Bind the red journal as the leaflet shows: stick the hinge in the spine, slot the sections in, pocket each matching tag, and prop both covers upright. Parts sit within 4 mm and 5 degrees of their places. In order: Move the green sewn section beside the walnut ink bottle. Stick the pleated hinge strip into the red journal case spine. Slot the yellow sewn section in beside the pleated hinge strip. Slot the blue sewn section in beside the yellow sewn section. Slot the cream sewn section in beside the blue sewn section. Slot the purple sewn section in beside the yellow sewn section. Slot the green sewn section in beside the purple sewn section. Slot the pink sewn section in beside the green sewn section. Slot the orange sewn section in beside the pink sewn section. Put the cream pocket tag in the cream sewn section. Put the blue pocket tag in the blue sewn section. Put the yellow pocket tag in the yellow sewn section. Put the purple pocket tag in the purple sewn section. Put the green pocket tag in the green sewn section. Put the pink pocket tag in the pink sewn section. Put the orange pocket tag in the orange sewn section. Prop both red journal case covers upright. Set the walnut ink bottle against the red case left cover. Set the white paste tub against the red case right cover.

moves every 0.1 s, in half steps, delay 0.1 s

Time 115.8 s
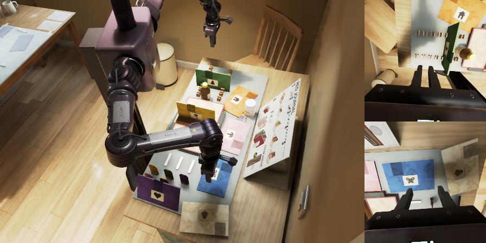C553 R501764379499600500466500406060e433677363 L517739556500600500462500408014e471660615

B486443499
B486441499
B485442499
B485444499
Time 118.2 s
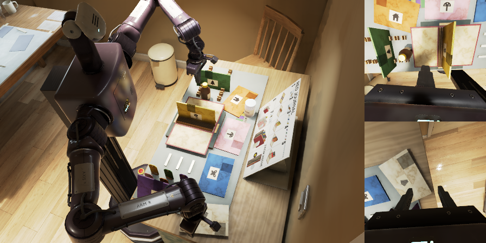C553 R486767332500600500444499417053e418676306 L494739489500600500447500415000e455656552

R576528585500570500500 L489500384500548500500e572456414
R575526589501570498500 L487498383500548500500e567464405
R577524590499570497500 L484498382498550499500e560472402
R576524587499570497500 L483496384497550501500e552478396
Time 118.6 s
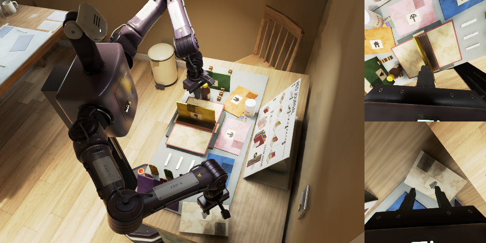C553 R504773351499600500410499457046e442678315 L493739463500600501420501440000e471647533

R575526589501572498500 L486498385497548501500e545484391
R577526590501572498500 L488506386498548499500e537492390
R575526585500568500500 L488514390498546499500e529500388
R558520568500554500500e560512587 L489530399500542500500
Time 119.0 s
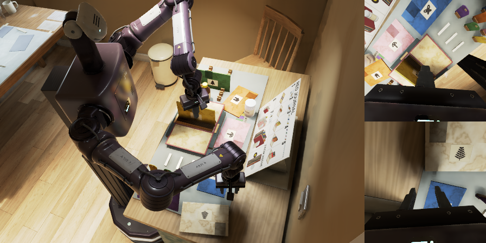C553 R521780371499600500400499510046e461683332 L490740437500600500403500474000e481643509

R540512550499538497500e539502565 L489544408498538499500
R520504524499520497500 L489564419498534499500
L490580426498532499500
L492588429498530499500
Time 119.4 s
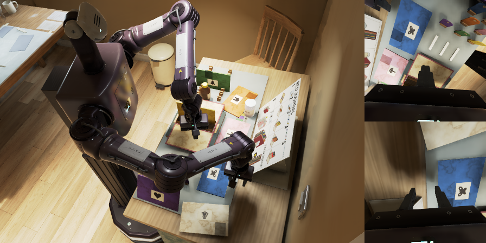C553 R529782380499600500406500534046e470686345 L488752417499600500400499502000e485647486

L493592431498528499500
L495594435499528497500
L496592439499526497500e491578424
L496572453498522499500e496582453
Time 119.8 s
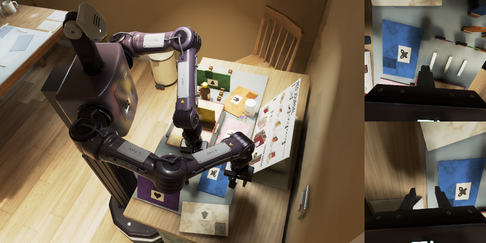C553 R529782379500600500406500534046e469686345 L486773401500600500403500525000e486660466

L498550469498516499500e496566470
L501526487e495536482
Le498512495
L498498504
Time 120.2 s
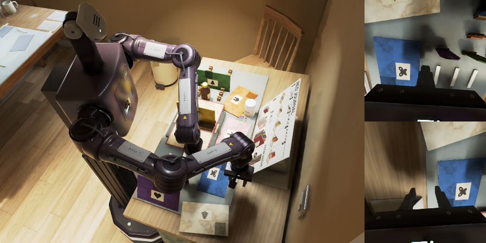C553 R529783379500600500406500534046e470685345 L486783395500600500406500534000e484673458

hold
hold
hold
L501498503
hold
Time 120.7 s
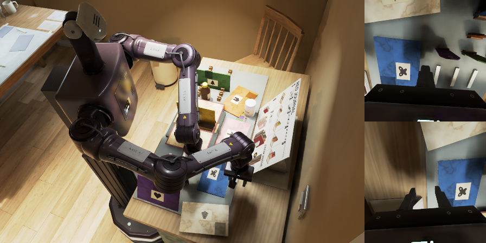C553 R529782379500600500406500534046e470685345 L486783395500600500406500534000e485673458

hold
hold
R497508501 L498508504e502516501
R499520502 L498520504e502528501
R499532502 L498534504
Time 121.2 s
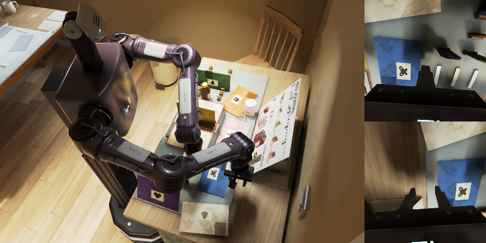C553 R529783379500600500406500534046e470686346 L487783395500600500406500534000e485674459

R499538502500502500500 L501540503e500550496
R498534504 L501536503e501552498
R494526504 L500530504e498538495
R489514506 L502516501501502498500e495520491
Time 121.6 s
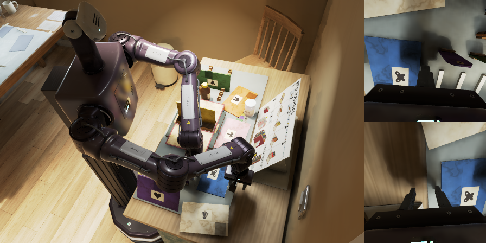C553 R529791379499600500406499534046e470690348 L487792395500600500406500534000e485683459

R484502506499500497500 L505502498
R482500505 L502500501500500500500
R489496504500500500500
R493490506502500505500 L501498503
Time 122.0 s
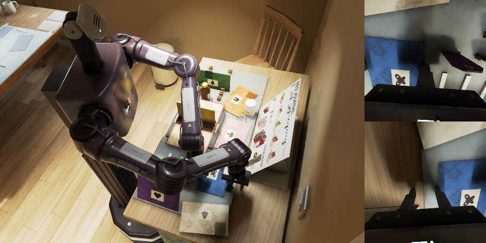C553 R527793380501600500406501534046e469691346 L488794395500600500406500534000e484685458

R493480506504500511500
R491470507506500516500
R487464505507498518500e517480527
R483460508507498520500e518474534
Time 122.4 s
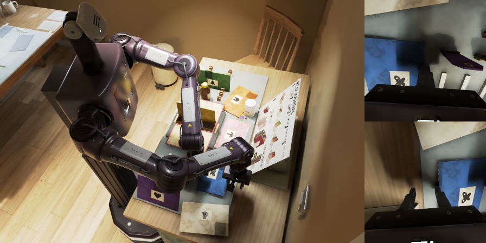C553 R527789380494600502406494535046e470690348 L488794395500600500406499534000e484685458

R481460509507500520500e519472537
R476464509507500520500e517476536
R472466510507500520500e516480533
R468466513508500521500e514482532 L502498501497500492500
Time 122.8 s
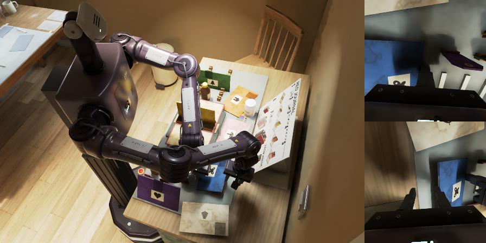C553 R524781382480598508408478533046e473683353 L487794395499600500406499534000e484685458

R466468514508500521500e512484533 L502496501495500482500e505506513
R461474516507500520500e510486533 L502496501491500475500e510514522
R457478519507500520500e508488532 L504496502489498471500e510516522
R453482519506500522500e507490529 L504496502487500468500e503518519
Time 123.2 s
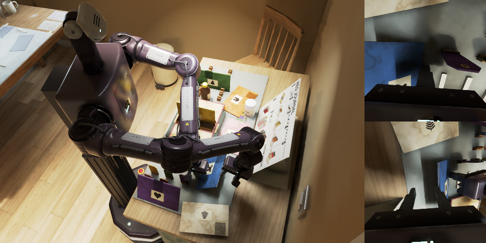C553 R518774383466593513413463532046e475678358 L487794395510599497407511534000e485687460

R451488518507500520500e505490524 L504496500487500468500
R448494519507498520500e506496522 L506496501487498468500
R446500520507498520500e505500518 L506496501489498469500e497514501
R448506519505498518500e503502512 L509494500489500471500e497526507
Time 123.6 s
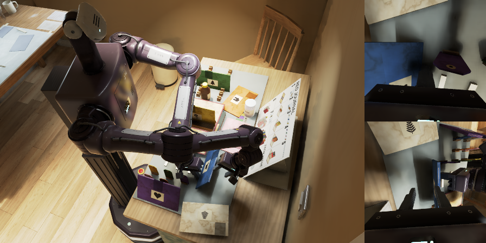C553 R511769386453587518419450530046e476674363 L487793395530595489411532533000e486689462

R456512516503498512500e502502505 L509494500490500474500e499528508
R474508510502498505500e499496497 Le498518506
R488500503500500500500e497492492 L509496500497500492500
R496502500e498498490
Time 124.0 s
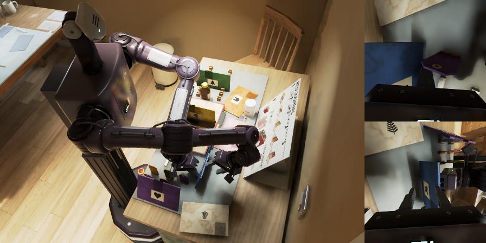C553 R503766389441578521427437527047e477671366 L487793395546587483418549530000e485694463

Re500500491 L504498500
R497498501498500495500
R494496504498500490460
R489500504492500479460e482482442
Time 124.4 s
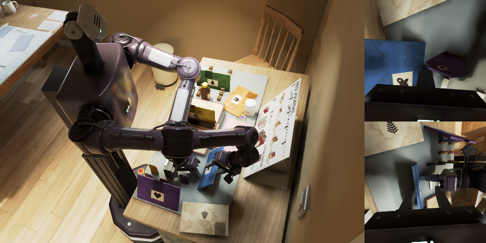C553 R503766389442579521426439527046e476670363 L489793394548586483419551530000e485694463

R487502505487500468460e471474426
R484498506485500463500e466478427
R484496506487500464460e469486441
R488496508491500475470e478488464 L494494504
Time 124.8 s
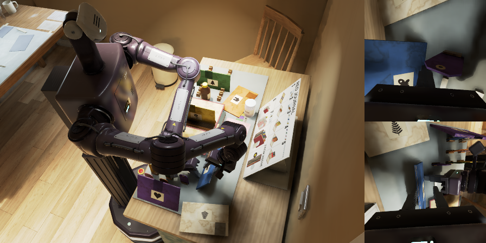C553 R500766390460591514415458531031e470665347 L488792394548586482420552530000e485694463

R490496509496500485500 L491490507
R493498506497500492500 L485482509
R496498505 L483480510
L487486505
